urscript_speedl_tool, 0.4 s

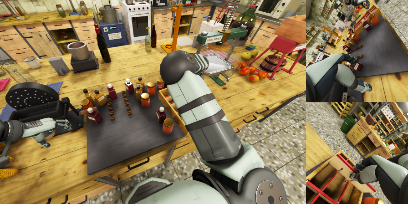R 236 496 363, 5 100 3, 42 0 -91, 1, tips 13 32 105, 20 45 106, 5 46 105, -8 36 49. L -365 422 179, 0 100 0, -59 0 -81, 70, tips 12 2 105, 20 -80 105, 6 -81 105, -8 -34 55. Base. Head -21 50. Camera 628, 0 77 64, 100 0 0

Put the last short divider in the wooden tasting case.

speedl(in_tool([0.002, 0.001, 0.013, 0.00, 0.01, 0.00]), a=5) # right
rq_move(255) # right
set_thumb([0.000, 0.000, 0.000]) # right
set_index([0.000, 0.000, 0.000]) # right
set_middle([0.000, 0.000, 0.000]) # right
set_ring([0.000, 0.000, 0.000]) # right
speedl(in_tool([0.000, -0.001, 0.000, 0.00, 0.00, 0.00]), a=5) # left
rq_move(33) # left
set_thumb([0.000, 0.000, 0.000]) # left
set_index([0.000, 0.000, 0.000]) # left
set_middle([0.000, 0.000, 0.000]) # left
set_ring([0.000, 0.000, 0.000]) # left
set_base([0.000, 0.000, 0.000])
set_head([0.00, 0.00])
